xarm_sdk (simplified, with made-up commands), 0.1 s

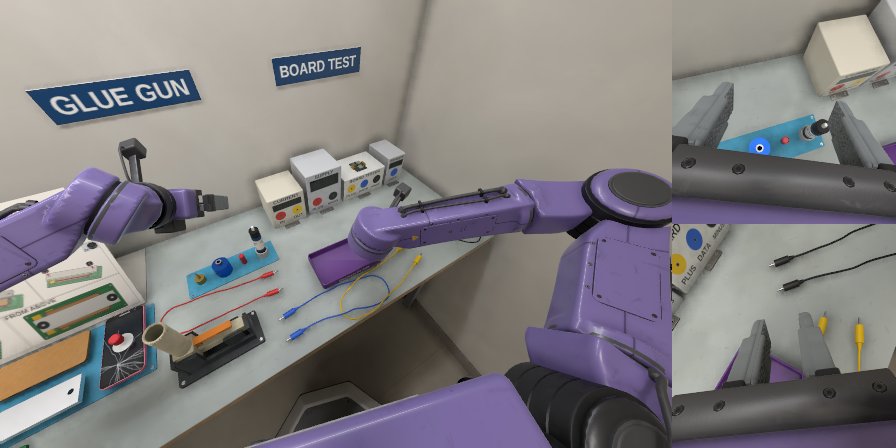R 471 -236 898, 58 -47 -66, -63 -78 0, 30. L 533 188 1007, 74 -10 -67, -14 -99 0, 94. Base. Head -13 48. Camera 127 -18 1333, 65 -15 -74, -23 -97 0
right.set_servo_cartesian([471.5, -235.6, 898.4, -180.0, -48.5, -39.2])
right.set_gripper_position(271)
left.set_servo_cartesian([533.3, 187.9, 1007.1, 179.8, -48.1, -7.9])
left.set_gripper_position(850)
base.move(0.0, 0.0, 0.0)
head.move(-13.1, 48.1)

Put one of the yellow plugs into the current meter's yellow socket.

right.set_servo_cartesian([454.4, -248.3, 869.3, -180.0, -48.5, -52.2])
left.set_servo_cartesian([533.4, 187.9, 1007.0, 179.8, -48.1, -7.9])
